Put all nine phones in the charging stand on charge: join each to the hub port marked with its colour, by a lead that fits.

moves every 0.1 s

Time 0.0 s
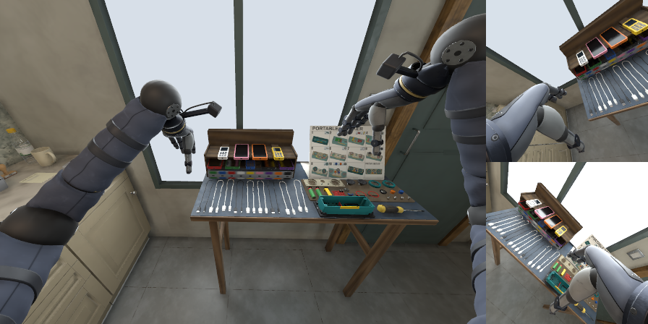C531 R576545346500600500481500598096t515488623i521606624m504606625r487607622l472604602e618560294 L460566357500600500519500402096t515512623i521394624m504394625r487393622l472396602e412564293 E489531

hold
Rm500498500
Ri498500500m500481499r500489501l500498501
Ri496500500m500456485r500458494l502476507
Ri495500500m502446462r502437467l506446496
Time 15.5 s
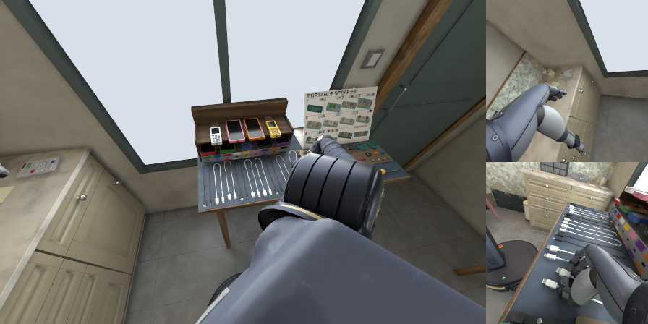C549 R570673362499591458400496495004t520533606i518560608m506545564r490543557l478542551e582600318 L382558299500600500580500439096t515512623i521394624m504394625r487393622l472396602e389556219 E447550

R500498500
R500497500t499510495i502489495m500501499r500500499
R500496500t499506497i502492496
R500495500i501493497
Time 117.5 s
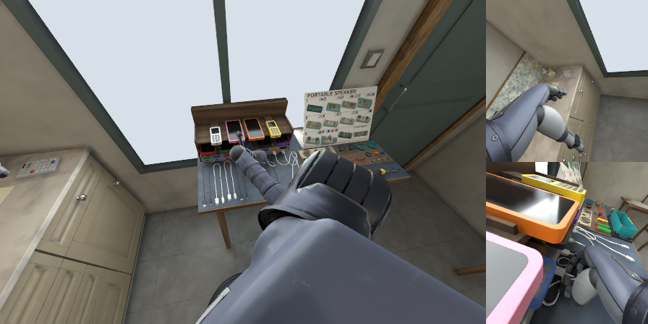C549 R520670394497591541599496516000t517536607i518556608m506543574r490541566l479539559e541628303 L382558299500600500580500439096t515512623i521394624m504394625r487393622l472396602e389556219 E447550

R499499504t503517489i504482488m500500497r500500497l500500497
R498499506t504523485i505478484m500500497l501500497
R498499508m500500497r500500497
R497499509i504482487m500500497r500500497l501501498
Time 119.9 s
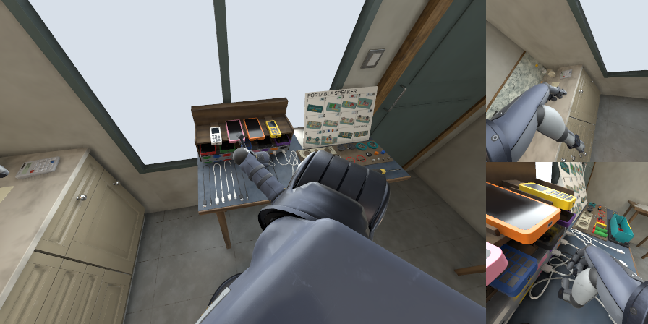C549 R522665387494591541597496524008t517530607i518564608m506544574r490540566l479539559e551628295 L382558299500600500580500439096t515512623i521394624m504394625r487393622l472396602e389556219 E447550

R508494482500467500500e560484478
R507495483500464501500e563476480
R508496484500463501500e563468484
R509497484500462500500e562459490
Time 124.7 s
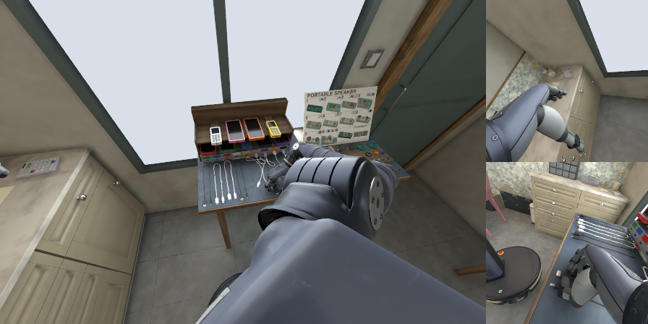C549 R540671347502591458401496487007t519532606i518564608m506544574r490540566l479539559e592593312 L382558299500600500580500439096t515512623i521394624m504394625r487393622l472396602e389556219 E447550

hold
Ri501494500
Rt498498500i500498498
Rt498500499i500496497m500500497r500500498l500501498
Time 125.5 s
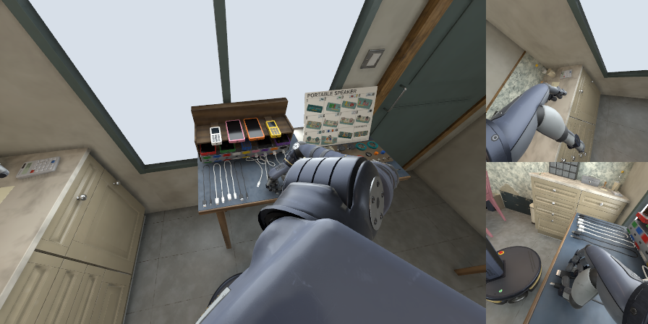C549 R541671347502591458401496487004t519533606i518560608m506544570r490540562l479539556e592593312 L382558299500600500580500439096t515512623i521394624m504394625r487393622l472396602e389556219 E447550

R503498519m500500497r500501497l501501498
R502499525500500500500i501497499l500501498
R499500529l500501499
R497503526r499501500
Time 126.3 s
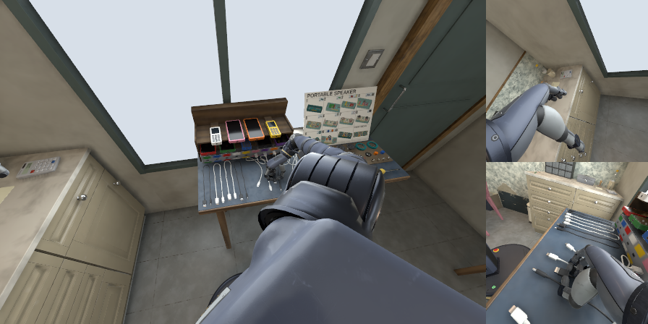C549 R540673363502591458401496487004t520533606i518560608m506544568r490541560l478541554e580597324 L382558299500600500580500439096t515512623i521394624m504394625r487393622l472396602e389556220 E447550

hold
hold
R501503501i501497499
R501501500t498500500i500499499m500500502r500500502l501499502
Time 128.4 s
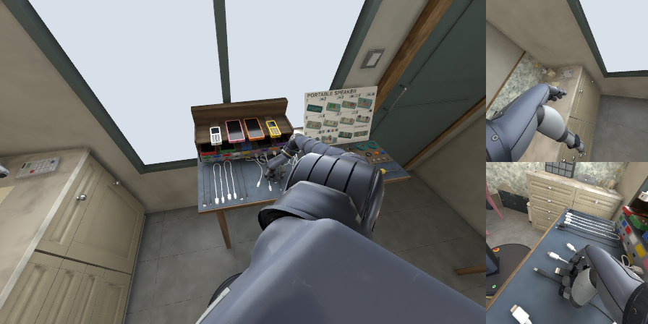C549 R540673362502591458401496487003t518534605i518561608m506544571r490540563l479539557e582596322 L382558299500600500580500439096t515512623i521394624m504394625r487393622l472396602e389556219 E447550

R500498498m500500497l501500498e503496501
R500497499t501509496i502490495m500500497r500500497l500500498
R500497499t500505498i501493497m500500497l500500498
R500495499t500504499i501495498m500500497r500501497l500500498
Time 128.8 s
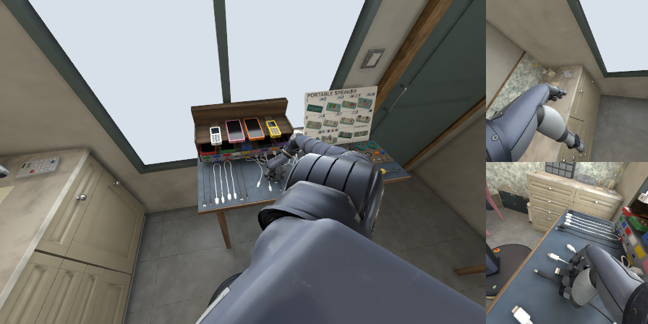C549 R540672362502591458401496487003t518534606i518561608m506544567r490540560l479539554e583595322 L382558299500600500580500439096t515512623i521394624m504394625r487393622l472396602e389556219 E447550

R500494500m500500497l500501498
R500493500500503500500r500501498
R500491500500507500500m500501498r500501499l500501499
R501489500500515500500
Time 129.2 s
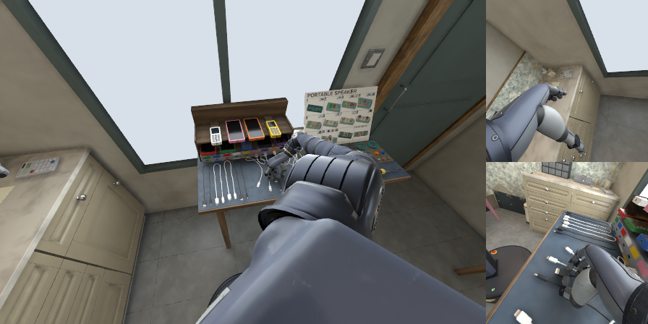C549 R540669362501591458401496490004t518534606i518561608m506544564r490541557l479540552e586593321 L382558299500600500580500439096t515512623i521394624m504394625r487393622l472396602e389556219 E447550

R501488499500523500500
R500490500500529500500t501505498i501494497r499501499l500501499
R498492501500533500500
R495493504500534501500r500501499l500501499e519498466
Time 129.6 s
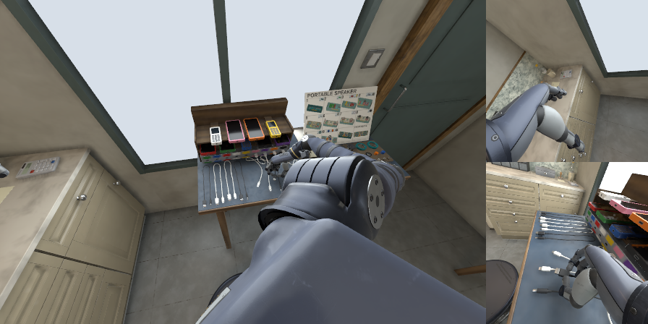C549 R539664362483591461406497533004t518534606i518561608m506545563r490542556l478541551e595592308 L382558299500600500580500439096t515512623i521394624m504394625r487393622l472396602e389556219 E447550

R491494506500534501500t500506497i501493496r500501499
R488496507500534500500t500505498i501494497
R488497508500533500500t500506497i501493497r500501500
R488497508500531500500t500508496i501492496e507496484
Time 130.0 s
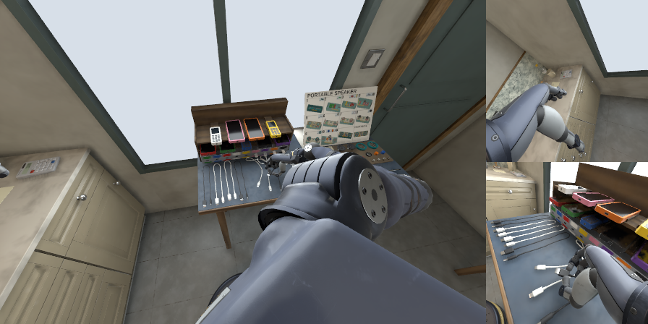C549 R534662366466591475435497576004t518534606i518561608m506545563r490543556l478542551e601590297 L382558299500600500580500439096t515512623i521394624m504394625r487393622l472396602e389556219 E447550

R488498507500528500500t501509496i502491495e502504484
R488498506500527500500t501510495i502490494e497513482
R488499506500526501500t501511495i502489494e489527475
R489499506501525501500e476545466
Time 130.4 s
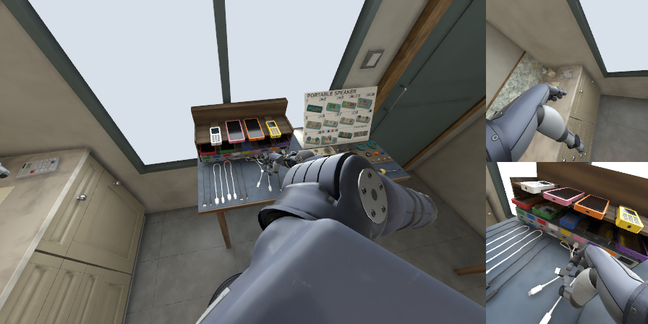C549 R529661370458590490471497595004t518534606i518561608m506545563r490543556l478542551e600596288 L382558299500600500580500439096t515512623i521394624m504394625r487393622l472396602e389556219 E447550

R490500507500528500500t501510495e458558460
R489501507500532499500e442561461
R487502507500534499500t500511494e431555468
R486503508500535499500e434542481
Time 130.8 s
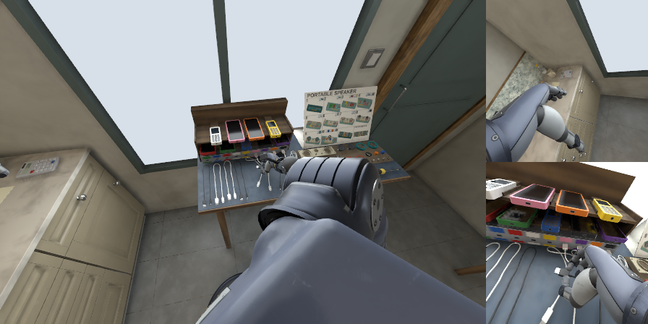C549 R524661373458590510517496599004t518534606i518561608m506545563r490543556l478542551e577620272 L382558299500600500580500439096t515512623i521394624m504394625r487393622l472396602e389556219 E447550

R486504508499534499500e446528495
R486505509499534499500e454519505
R486505509500534499500e459515514
R485506509500534499500e464511522
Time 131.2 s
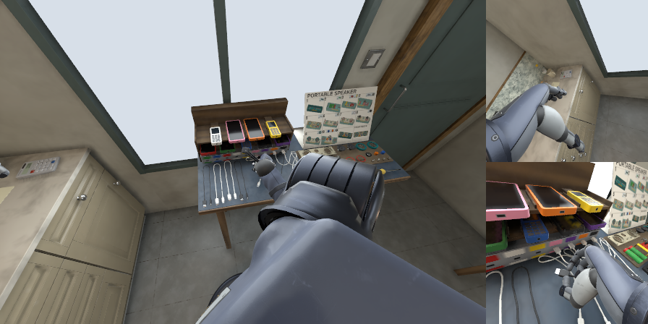C549 R518663378468590530564497577004t517534606i518561608m506545563r490543556l478542551e555630273 L382558299500600500580500439096t515512623i521394624m504394625r487393622l472396602e389556219 E447550

R485507509500533499500e468507529
R485507509500532499500e470503535
R486507508500529499500e474500536
R488506507500525500500e476498534
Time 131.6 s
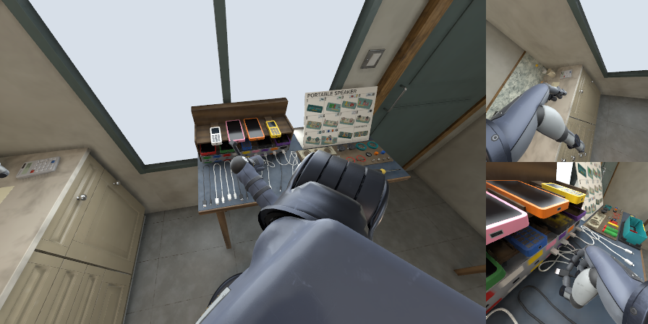C549 R512666382486590541592496539004t517534606i518561608m506545563r490543556l478542551e542632287 L382558299500600500580500439096t515512623i521394624m504394625r487393622l472396602e389556219 E447550

R492504507499520500500e478497526
R494503506499514500500t501508496i502491495
R496502506500508500500t501504498i501494497
R497501506500503500500i501495497
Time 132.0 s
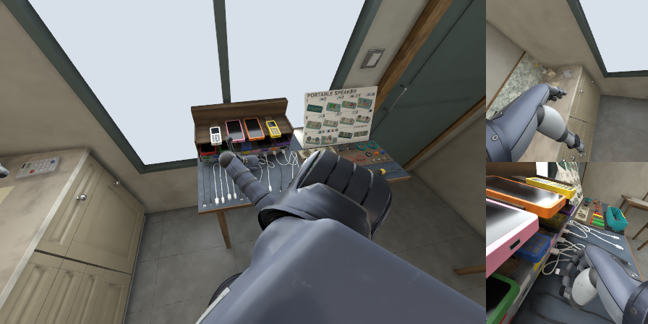C549 R509667385495590543598497518004t517534606i518561608m506545563r490543556l478542551e533631295 L382558299500600500580500439096t515512623i521394624m504394625r487393622l472396602e389556219 E447550

R498500506
R499500506
R500500504
hold
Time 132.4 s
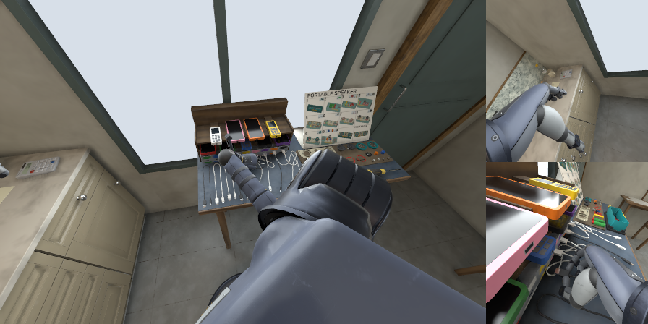C549 R508667387496590543599497516004t518534606i518561608m506545563r490543556l478542551e532630297 L382558299500600500580500439096t515512623i521394624m504394625r487393622l472396602e389556219 E447550

hold
R498500506500502500500
R496501512500504500500
R497500512
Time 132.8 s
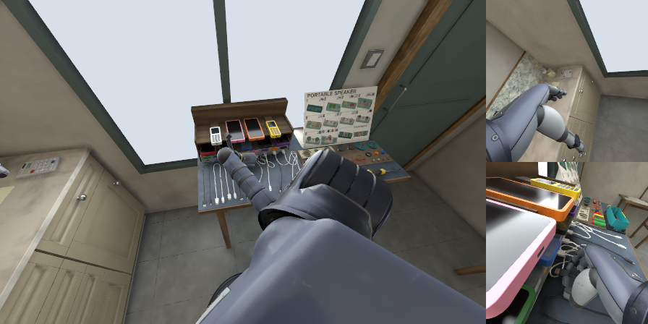C549 R508667390497590543599497513004t518534606i518561608m506545563r490543556l478542551e529629300 L382558299500600500580500439096t515512623i521394624m504394625r487393622l472396602e389556219 E447550

R498500509
R499500505
R499500503
R500500503
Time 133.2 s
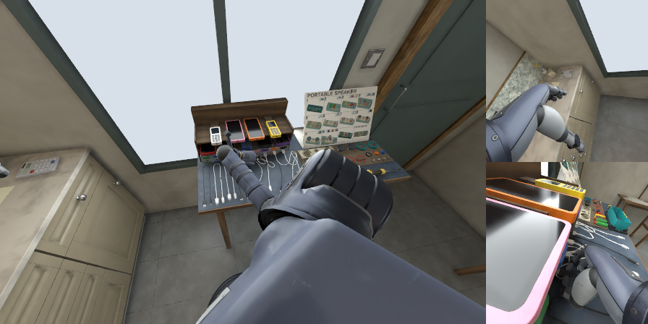C549 R507668393498590543599497513004t518534606i518561608m506545563r490543556l478542551e528628302 L382558299500600500580500439096t515512623i521394624m504394625r487393622l472396602e389556219 E447550

R499500503
R499500503502500500500
R499500503505500501500
R499501503507500501500t501506497i501494497
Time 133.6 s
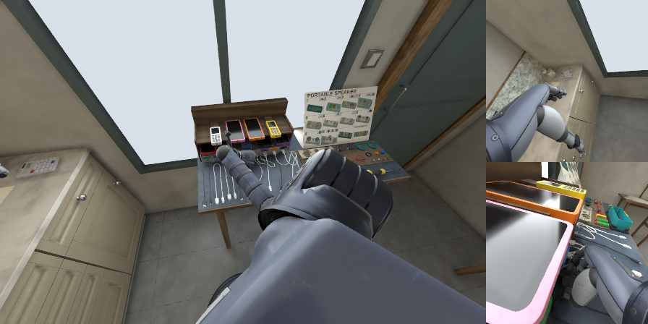C549 R507668394497589546599497513004t517534606i518561608m506545563r490543556l478542551e528629302 L382558299500600500580500439096t515512623i521394624m504394625r487393622l472396602e389556219 E447550

R498500503507500501500t501507497i501493497
R499500503504500501500t502508497i502491496
Rt502510496i502490495
Rt502511495i502489494
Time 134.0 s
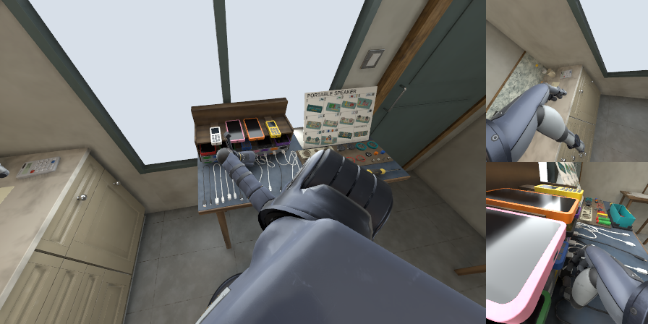C549 R506667395496585552599497512004t517534606i518561608m506545563r490543556l478542551e528629301 L382558299500600500580500439096t515512623i521394624m504394625r487393622l472396602e389556219 E447550

hold
hold
R500500501t502508497i502492496m500500502r500499502l500499501
R500501500t501501500i500499499m500499506r500499504l501498505
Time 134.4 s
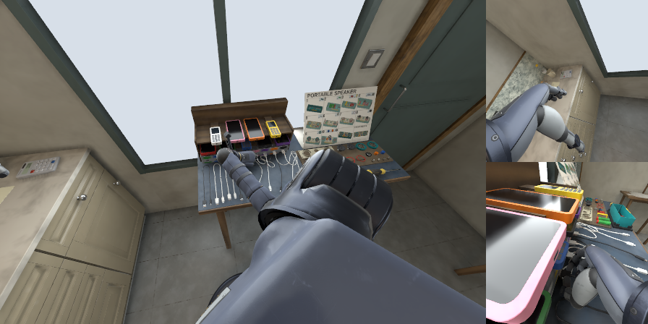C549 R506667395496585552599497512004t517534606i518561608m506545563r490543556l478542551e528629301 L382558299500600500580500439096t515512623i521394624m504394625r487393622l472396602e389556219 E447550

Rt501496502i500503500m500497509r500497507l501497506
R500501500499500500500t501495502i499504500m500499508r500498507l501499506
R501502497496499499500t500495501i499504500m500501505
R503503494493498498500t500498499i500501500l500500502
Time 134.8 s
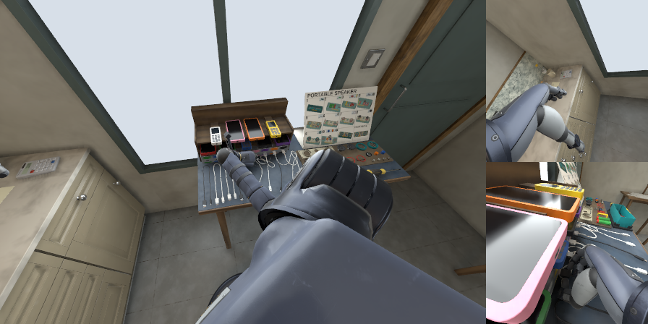C549 R507668394496587550599497513010t518529607i517565608m506543573r490540564l479539558e529629300 L382558299500600500580500439096t515512623i521394624m504394625r487393622l472396602e389556219 E447550

R503503494492498498500t500500499r500500502
R502503494493498499500l500500501
R501502496496499500500
R501501499498500500500
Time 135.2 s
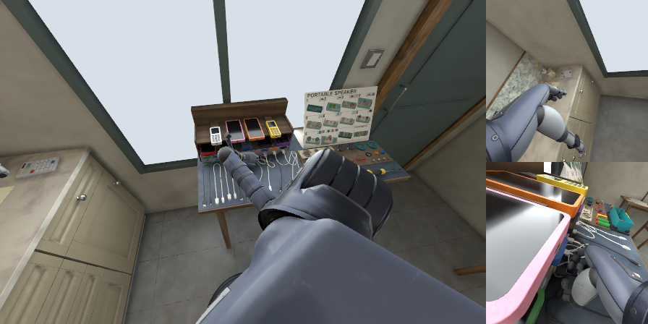C549 R508669392497591541599496516010t518529606i518565608m506544574r490540566l478539559e529629301 L382558299500600500580500439096t515512623i521394624m504394625r487393622l472396602e389556219 E447550

hold
hold
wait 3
Ri500499500
Rt500505500i500495500
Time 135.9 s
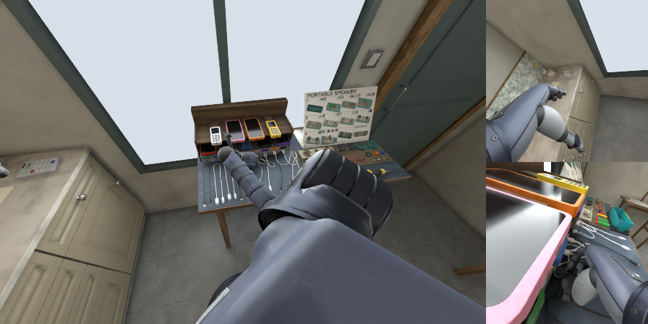C549 R508670392497591540599496516010t518529606i518564608m506544574r490540566l478539559e529629301 L382558299500600500580500439096t515512623i521394624m504394625r487393622l472396602e389556219 E447550

hold
Ri501495500
Rt500502500i501495500
Rt500497500i501495500
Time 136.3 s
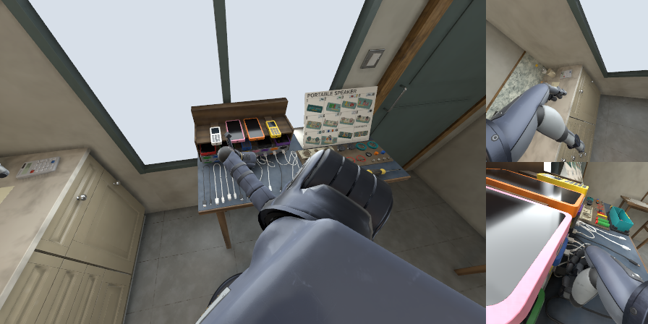C549 R508670392497591540599496516002t517534607i519558608m506544574r490540566l478539559e529629301 L382558299500600500580500439096t515512623i521394624m504394625r487393622l472396602e389556219 E447550

R500499500t500501498i500497498
R499499501t501509495i501491494m500500497r500500497l501500498
R499499502t501512495i502490494
R499498504t502511495i502490495m500500497r500500497l501500497
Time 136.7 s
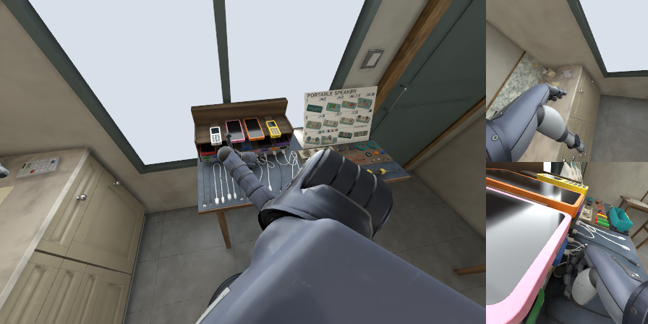C549 R508669392497591540599496516000t517538604i520553605m507544571r490540564l479539558e529629301 L382558299500600500580500439096t515512623i521394624m504394625r487393622l472396602e389556219 E447550

R498498507t502512495i502489495m500500497r500500497
R498500508t502514493i502487493m500500497r500500497l501500498
R497500509t503516491i503484491m500500497r500500497l500500498
R497500509t504519488i504482488m500500497r500500497l500500498
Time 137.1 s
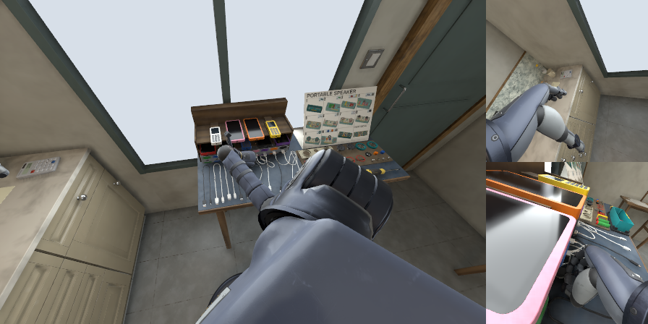C549 R507669393497591540599496516000t517540604i519552606m507544567r490540560l479539555e528628303 L382558299500600500580500439096t515512623i521394624m504394625r487393622l472396602e389556220 E447550

R497500508t504520487i505480486m500500497l500500498
R498499508m500500497r500501497l500501498
Rm500500497l500501498
Rm500501498
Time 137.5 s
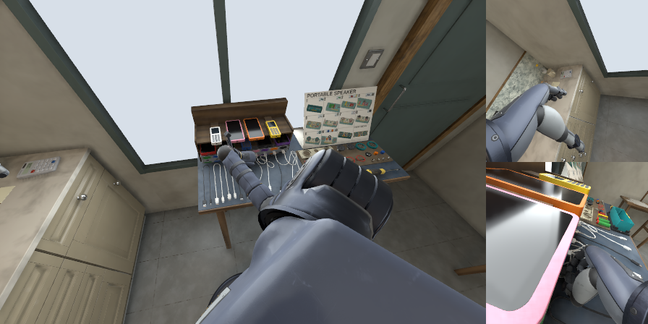C549 R507670394497592540599496515000t517541603i520551606m507544564r490541557l479540552e527628303 L382558299500600500580500439096t515512623i521394624m504394625r487393622l472396602e389556220 E447550

Rt504520487i504480486r499501499l500501499
hold
hold
R499498505t503513491i503487490m500500502r500500501l500500501
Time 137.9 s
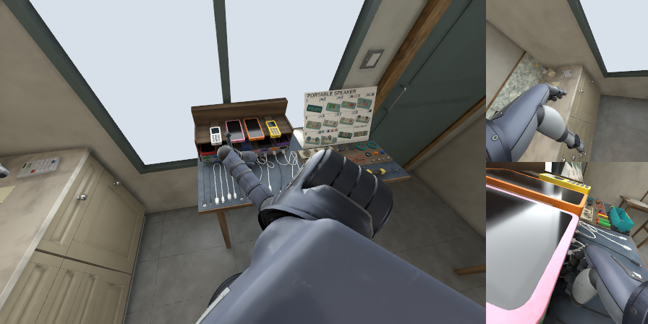C549 R507670394497592540599496515000t517542604i520550607m507545563r490541557l478541551e527628303 L382558299500600500580500439096t515512623i521394624m504394625r487393622l472396602e389556220 E447550

R499498503t502500500i500501498m500499504r500499504l501499505
R499498502t501491503i498511501m500497508r500499508l500499504
R500498500t501488504i498513502m499499509l500498506
R501496499t501488504i498512502m499500507r500500504
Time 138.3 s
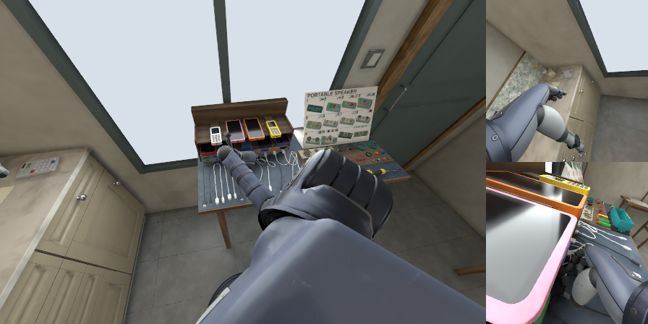C549 R507669393497591541599496516005t517532607i518562608m506543572r490540564l478539558e528629302 L382558299500600500580500439096t515512623i521394624m504394625r487393622l472396602e389556219 E447550

R502495496t500494500i499507500m500501504r500500502e505500500
R502495493t500499499i500501500l501500501
R502494490t500501499i500498500
R502493485500497500500t500502499
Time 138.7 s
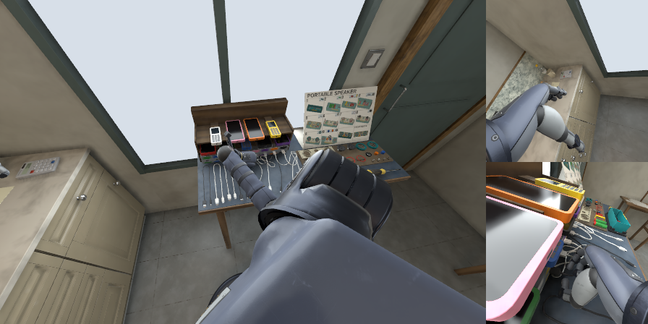C549 R508667389496591541599496517009t518530607i518564608m506543575r490540566l479539559e530629300 L382558299500600500580500439096t515512623i521394624m504394625r487393622l472396602e389556219 E447550

R502492481500493499500
R502491480500483500500
R502492481500474500500
R502494482501468500500e555496480
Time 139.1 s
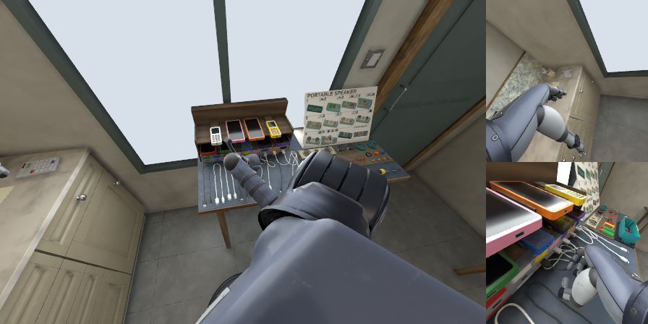C549 R508663381485591538589496545008t518531606i518564608m506543575r490540566l479539559e542631291 L382558299500600500580500439096t515512623i521394624m504394625r487393622l472396602e389556219 E447550

R501496482501464501500e562489484
R500497482500463501500e562483488
R499497482500463500500e560476494
R497497483500463500500e558469501
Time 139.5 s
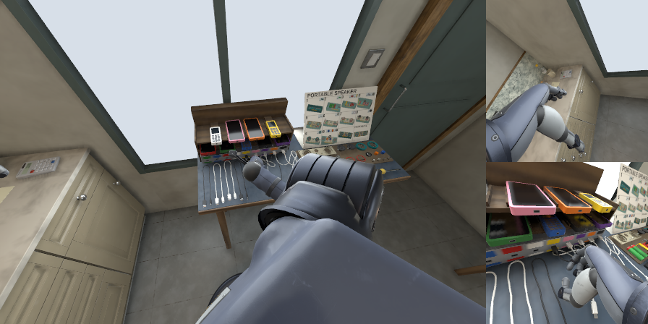C549 R507662372467591524551495586007t518531606i518564608m506543575r490540566l479539559e569624286 L382558299500600500580500439096t515512623i521394624m504394625r487393622l472396602e389556219 E447550

R496497483500463501500e554463509
R495498484500463501500e550457518
R495498484500463501500e545451529
R495498484499463501500
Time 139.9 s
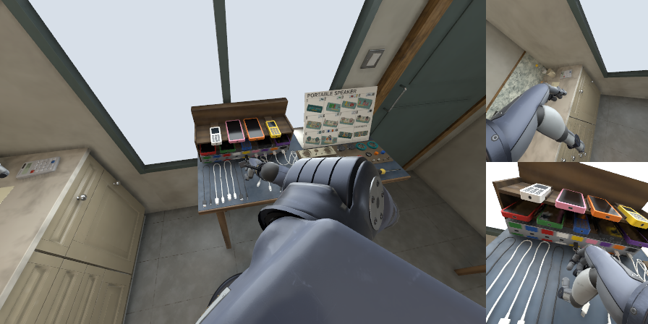C549 R504661363459591503497496600007t518531606i518564608m506543575r490540566l479539559e591605294 L382558299500600500580500439096t515512623i521394624m504394625r487393622l472396602e389556219 E447550

R494498485499463501500
R494498486500463501500
R495499485500463501500
R495500486500463500500
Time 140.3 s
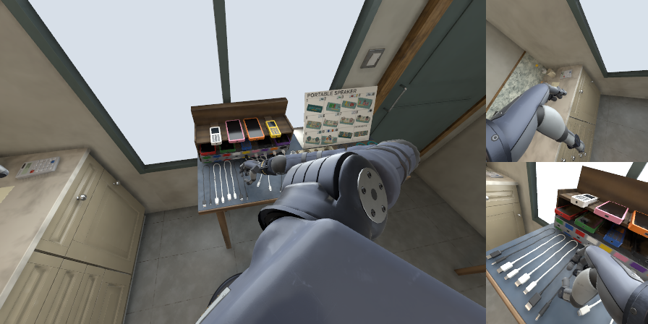C549 R502660355464591480444496582007t518531606i518564608m506543575r490540566l479539559e597578317 L382558299500600500580500439096t515512623i521394624m504394625r487393622l472396602e389556219 E447550

R495500487499465500500
R497500491499474500500
R498501495500483500500
R499501496500488501500e482489514
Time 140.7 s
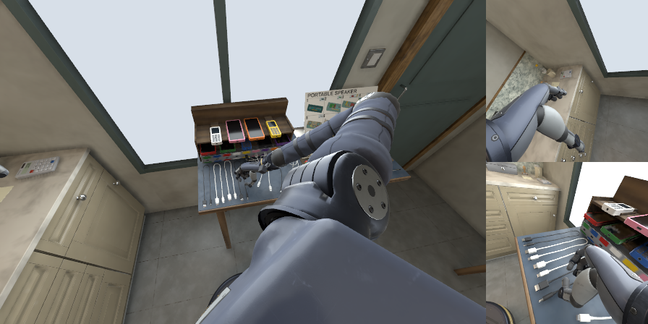C550 R502661350473591468419496559007t518531606i518564608m506543575r490540566l479539559e585559337 L382558299500600500580500439096t515512623i521394624m504394625r487393622l472396602e389556219 E447550

R499500497500489501500e488495508
R500500497500489500500
R500501496500489499500
R498502495500486500500
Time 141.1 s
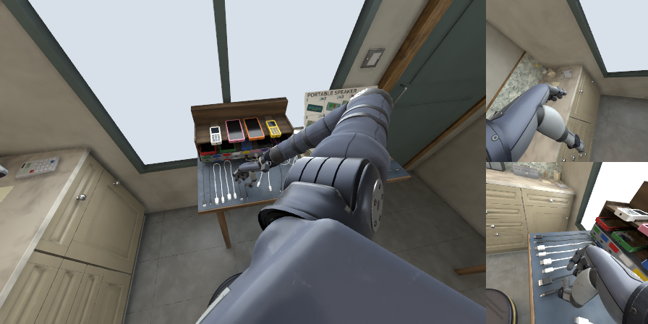C549 R501661348479591464409496542007t518531606i518564608m506543575r490540566l479539559e581558340 L382558299500600500580500439096t515512623i521394624m504394625r487393622l472396602e389556219 E447550

R498504492500481500500
R499505490500478500500
R499505489500476500500
R498506489500475499500
